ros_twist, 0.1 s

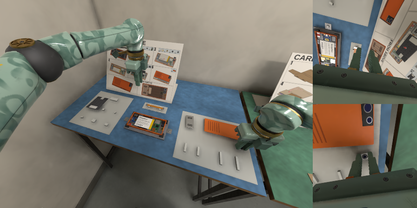R 409 -297 16, 0 -1 -100, -2 -100 1, 17. L 629 157 126, -1 1 -100, 98 -18 -1, 19. Base. Head 8 46. Camera 175 11 454, 69 9 -72, 13 -99 0

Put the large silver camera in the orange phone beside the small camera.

right_twist: {linear: {x: 0.001, y: 0.000, z: 0.040}, angular: {x: 0.00, y: 0.00, z: 0.00}}
right_gripper: {position: 0.014}
left_twist: {linear: {x: 0.000, y: 0.000, z: 0.000}, angular: {x: 0.00, y: 0.00, z: 0.00}}
left_gripper: {position: 0.019}
cmd_vel: {linear: {x: 0.000, y: 0.000}, angular: {z: 0.00}}
head: {pan: 0.00, tilt: 0.00}
